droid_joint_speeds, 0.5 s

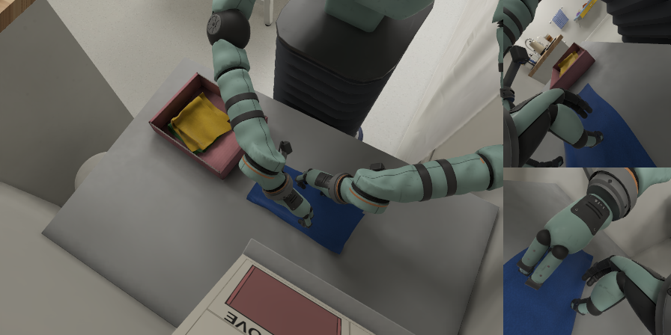R joints 62 -1 -56 47 87 -59 -22, 480 148 847, -1 0 -100, 15 99 0, 35, tips 12 15 104, 18 63 106, 3 63 106. L joints 37 51 -54 98 102 -62 -34, 401 154 837, 0 0 -100, -6 100 0, 35, tips 12 -16 104, 18 -63 105, 3 -64 105. Torso joints 316. Base. Camera 674 181 1598, -28 -23 -93, -57 82 -3

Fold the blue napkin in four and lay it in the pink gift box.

[0.06, -0.06, -0.12, -0.15, 0.11, 0.12, -0.09, 0.56, 0.000, 0.000, 0.000, 0.000, 0.000, 0.000, 0.000, 0.000, 0.000, 0.00, 0.00, 0.00, 0.00, 0.00, 0.00, 0.01, 0.56, 0.000, 0.000, 0.000, 0.000, 0.000, 0.000, 0.000, 0.000, 0.000, -0.001, 0.000, 0.000, 0.000]
